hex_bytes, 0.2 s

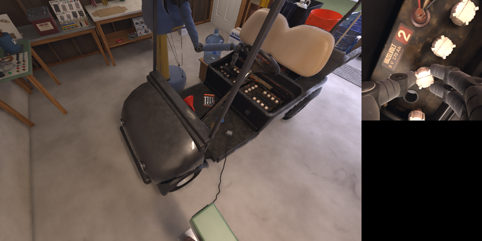R 739 1283 1885, 1 100 1, -55 1 -84, 20, tips 0 -19 175, 15 22 178, -15 24 177. Base. Camera 1822, 0 81 59, 100 0 0

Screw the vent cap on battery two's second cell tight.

80C8018007FC7EEB7DF84800800800800800800800800800800800800
